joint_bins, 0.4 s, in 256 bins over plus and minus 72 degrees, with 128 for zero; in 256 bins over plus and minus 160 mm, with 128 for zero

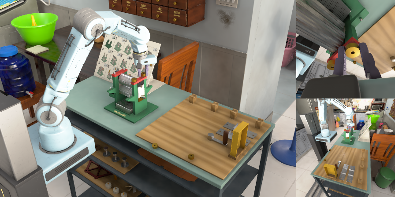R joints 45 26 43 104 -39 68 -65, 515 -104 216, 0 0 -100, 79 -62 0, 24. Torso joints 544. Base. Camera -562 -1096 955, 64 57 -52, 65 -76 -3

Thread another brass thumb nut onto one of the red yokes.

114 126 112 125 136 127 205 0 128 128 128 128
